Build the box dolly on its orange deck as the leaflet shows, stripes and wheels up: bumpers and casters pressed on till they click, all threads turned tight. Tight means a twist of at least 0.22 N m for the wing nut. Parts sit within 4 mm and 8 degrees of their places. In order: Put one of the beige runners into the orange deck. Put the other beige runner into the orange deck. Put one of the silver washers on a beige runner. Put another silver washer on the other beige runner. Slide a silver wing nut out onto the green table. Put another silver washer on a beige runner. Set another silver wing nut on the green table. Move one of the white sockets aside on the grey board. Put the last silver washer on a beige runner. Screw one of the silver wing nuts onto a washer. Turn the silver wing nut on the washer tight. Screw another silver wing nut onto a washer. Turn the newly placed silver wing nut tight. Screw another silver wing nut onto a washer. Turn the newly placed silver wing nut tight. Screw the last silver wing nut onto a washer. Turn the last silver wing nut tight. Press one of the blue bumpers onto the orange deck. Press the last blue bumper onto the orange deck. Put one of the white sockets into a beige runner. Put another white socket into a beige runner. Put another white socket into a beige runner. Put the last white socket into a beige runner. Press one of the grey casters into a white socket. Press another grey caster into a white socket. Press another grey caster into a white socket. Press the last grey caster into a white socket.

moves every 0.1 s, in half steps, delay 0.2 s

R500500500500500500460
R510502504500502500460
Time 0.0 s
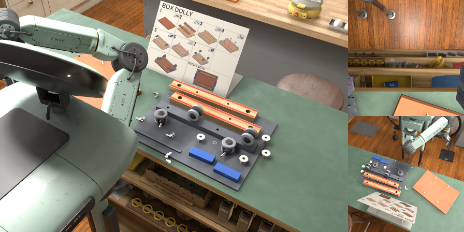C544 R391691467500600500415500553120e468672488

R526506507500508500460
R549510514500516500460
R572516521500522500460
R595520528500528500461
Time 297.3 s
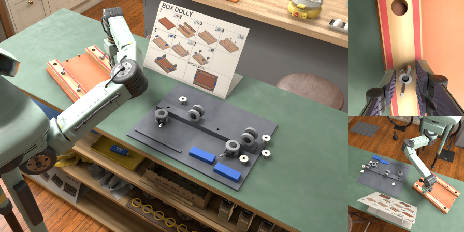C544 R446737562500600500418500443026e468680475

R500500500501384498500
R499500502501380498500
R498500499500378500500
R498500499500382500500
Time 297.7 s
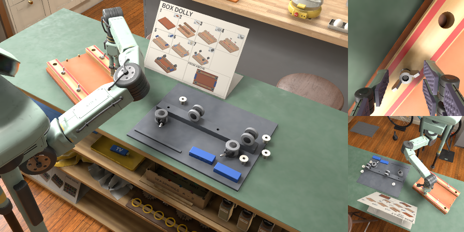C544 R446737562500600500483500401045e470684476

R501502498500378500500
R500500500500380500500
R500500500500380500500
R500500500500380500500
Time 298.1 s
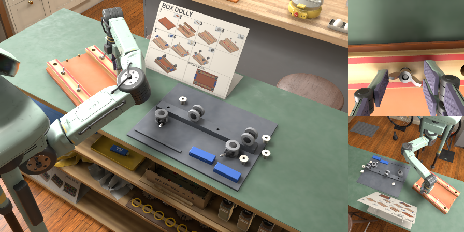C544 R445737562500600500558500418045e471689477

R500502500500380500500
R500500500500380500500
R500500500500382500500
R500500500500380500500e501498496
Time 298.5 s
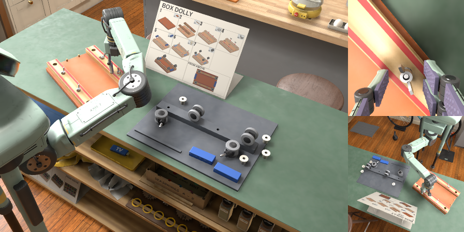C544 R445737562500600500600500505045e472693478

R500500500500378500500
R501500498500380500500
R500500500500382500500
R502500501500382500500e498492499
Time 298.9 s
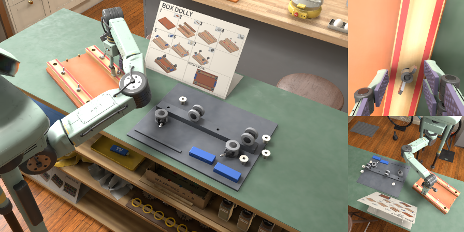C544 R445737562500600500558500582045e472694478

R502500501500380500500
R500500500500382500500e500500500
R500500500502378501500
R500500500500380500460e498492499
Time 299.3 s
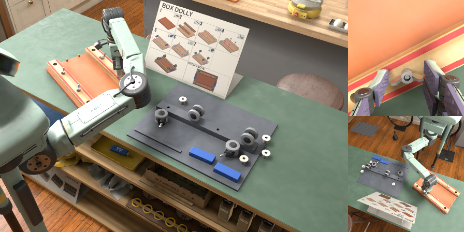C544 R446737562500600500473500596045e472695478

R500500500500378500460e498488496
R499500502500408500460
R502500501500456500500
R500500500500514500500
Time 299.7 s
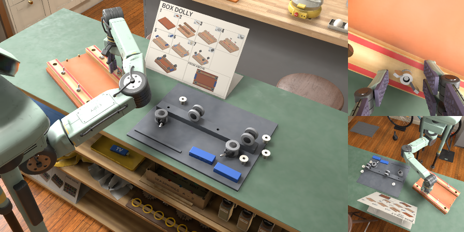C544 R446737562500600500408500540045e472694478

R500500500500574500500
R500500500500610500461
R501500498500620500500
R503500497500622500500
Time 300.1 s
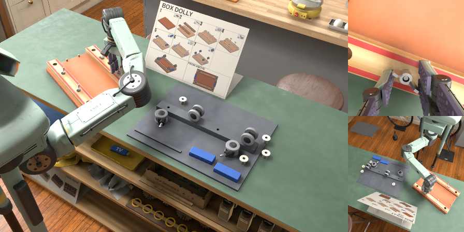C544 R445737563500600500421500561029e472693478

R501500496500622500500
R501500498500620500500e498488496
R501500498499620502500
R501500498500620500500
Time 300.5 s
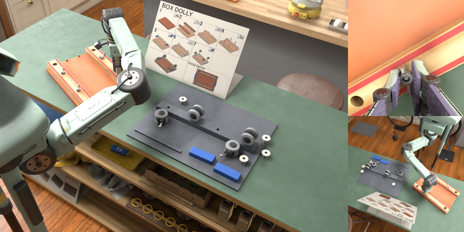C544 R446738562500600500499500600014e472689477

R501500498500622500500
R501500498500618500500
R501500498498620499500
R501500498498620499500e496488499
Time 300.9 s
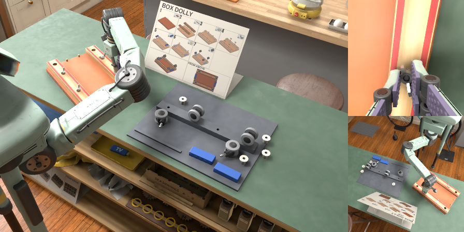C544 R445738562500600500578500563013e471686476

R501500498500618500500e503508503
R501500498500620500500e503508503
R501500498499622502500
R501500498497622500500e500506503
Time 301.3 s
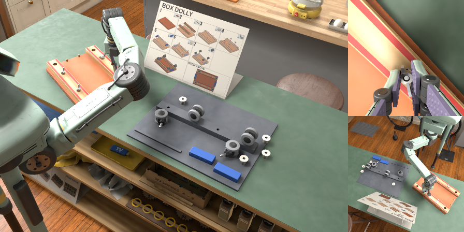C544 R445738563500600500598500479013e470684476

R500500497498618499500
R500500497497618500500e497492497
R500500497499618502500e502504501
R500500497499618502500
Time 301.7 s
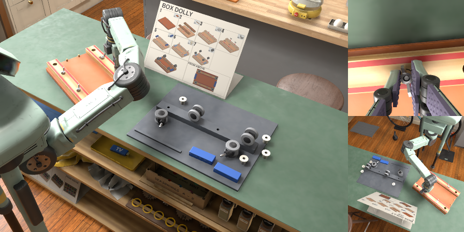C544 R445738563500600501543501410013e470684476

R500500497499620502500e500502503
R500500497497622500500e500506503
R500500497499620502500
R500500497499594502500
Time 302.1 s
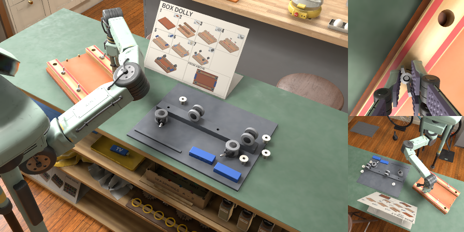C544 R446738563500600501457501410013e470684476

R500498497499546502500
hold
hold
R498498499499500502513
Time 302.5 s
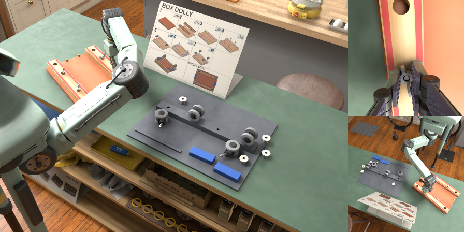C544 R446738563500600501416501445013e469682475

hold
R500498497499498502500
hold
R500502500
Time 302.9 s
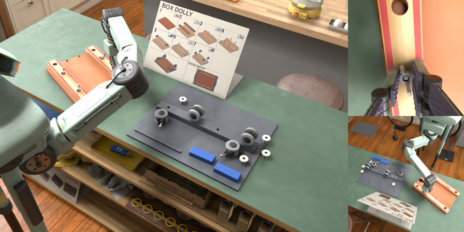C544 R446738562500600500416500445021e469682475

hold
R499500502500492500519
R500500500500450500500
R500500500500404500500
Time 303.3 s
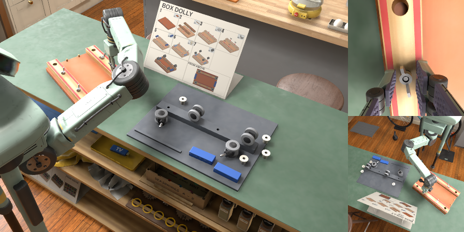C544 R446738562500600500417500444026e469682475

R500500500500386500500
R497500500500380500500
R500500500501378498500
R500500500500378500500
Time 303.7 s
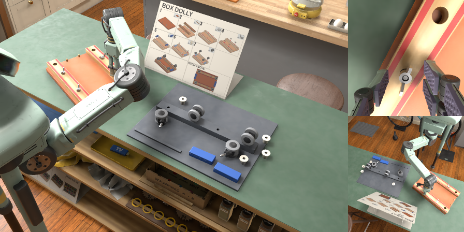C544 R446738562500600500471500404045e470685476

R501500498500380500500e508528507
R498502499500380500500
R500502500500380500500
R500500500500380500500
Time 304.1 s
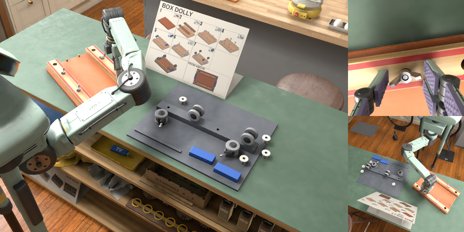C544 R445738562500600500558500418045e472690477

R500500500500382500500
R500500500501380498500
R500500500500382500500e500498497
R501500498500382500500
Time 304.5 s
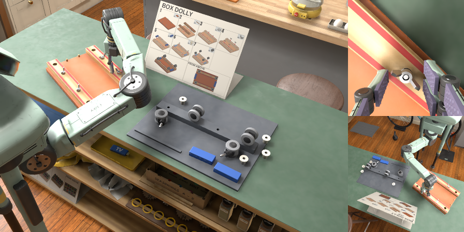C544 R446738562500600500600500495045e472694478

R501500498500380500500
R500500500500380500500
R499500502500380500500e500496497
R500500500500378500500e498484496
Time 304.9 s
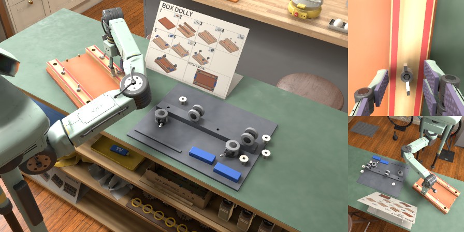C544 R446738562500600500567500574045e473695478

R503500500500382500500
R500500500500380500500
R499500502500382500500
R500500500500378500500e498488496
